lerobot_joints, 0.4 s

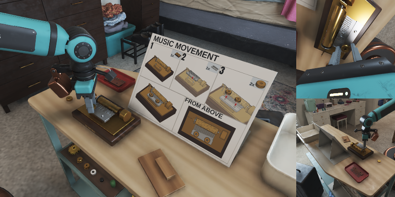R joints 11 3 109 0 68 -152, 655 -110 840, 0 1 -100, -62 -78 -1, 33. Camera 443 -643 1304, 52 59 -62, 75 -66 1
{"j1.pos": 10.6, "j2.pos": 3.0, "j3.pos": 109.2, "j4.pos": 0.4, "j5.pos": 67.5, "j6.pos": -152.4, "grip.pos": 30}

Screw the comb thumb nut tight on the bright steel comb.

{"j1.pos": 10.6, "j2.pos": 3.1, "j3.pos": 109.1, "j4.pos": 0.4, "j5.pos": 67.7, "j6.pos": -167.9, "grip.pos": 30}
